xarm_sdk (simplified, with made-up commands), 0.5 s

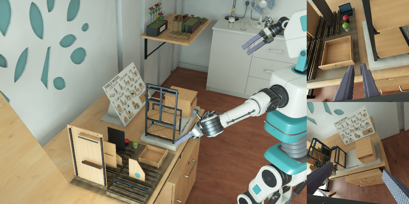R 504 -71 503, 38 65 -66, 35 -76 -55, 128. L 378 487 97, 44 51 -74, 60 -78 -17, 19. Base. Camera -772 1370 1248, 73 -45 -52, -51 -86 2
right.set_servo_cartesian([504.4, -70.7, 502.6, -140.3, -30.9, 1.6])
right.set_gripper_position(850)
left.set_servo_cartesian([378.4, 487.5, 96.7, -166.8, -40.6, 28.9])
left.set_gripper_position(123)
base.move(0.0, 0.0, 0.0)

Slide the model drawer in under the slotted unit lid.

right.set_servo_cartesian([504.9, -70.3, 502.8, -140.3, -30.9, 1.6])
left.set_servo_cartesian([378.6, 487.2, 96.5, -166.8, -40.6, 28.9])
base.move(42.2, 4.8, 11.1)
